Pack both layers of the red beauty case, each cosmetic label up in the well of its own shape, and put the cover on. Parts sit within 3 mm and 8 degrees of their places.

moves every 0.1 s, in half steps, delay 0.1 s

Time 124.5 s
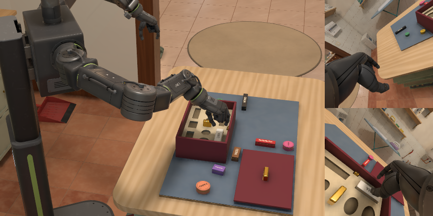C533 R546765635517598498596483478017t512519604i513560605m506536557r492534551l482534545e482706577 L482744758500600500401500487032t513492604i512430606m505463562r491466555l482467550e400703803

R550494620508498500500m500500504r500500502e571490595
R554498629511496498500l501499502e569494607
R555498635511496498500r500500502
R555498635511496498500r500500502l500500501
R555498635511496498500m500501501l500500501
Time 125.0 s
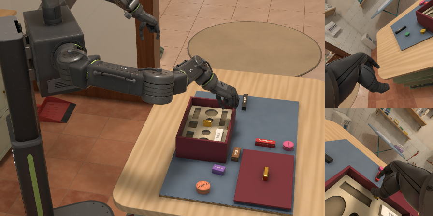C533 R557764658517598504596484479017t512519604i513560605m506536561r492534554l483532548e494705594 L482744758500600500401500487032t513492604i512430606m505463562r491466555l482467550e400703803

R555498635513496498500l500500501
R555498635513496498500e528516630
R556498633513498498500e516516636
R551502624511498496500l500501501e506520634
R546508611509498496500e497530630
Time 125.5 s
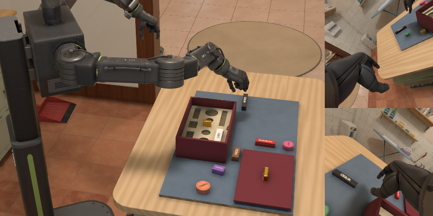C533 R570764691516598513597487480018t512519604i513560605m506537562r492534555l482532549e502709628 L482744758500600500401500487032t513492604i512430606m505463562r491466555l482467550e400703803

R534522584507498495500e491534608
R523538558507498497500
R513558529
R504570509
R500572500
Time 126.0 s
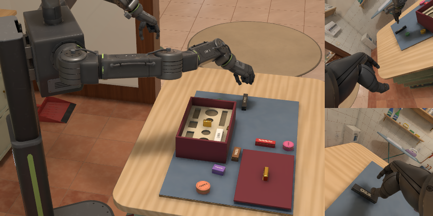C533 R577772706517597518597487481018t512519604i513560605m506537562r492534555l482533550e500717644 L482744758500600500401500487032t513492604i512430606m505463562r491466555l482467550e400703803

R499566496
R498548498
R497532495
R497516495
hold
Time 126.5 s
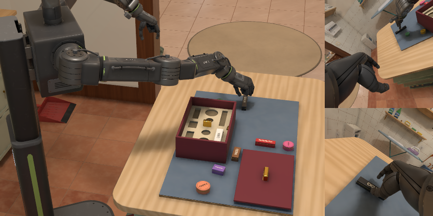C533 R577783706517597518597486481018t512519604i513560605m506537562r492534555l482533550e498723647 L482744758500600500401500487032t513492604i512430606m505463562r491466555l482467550e400703803

hold
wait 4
R497498495
hold
hold
hold
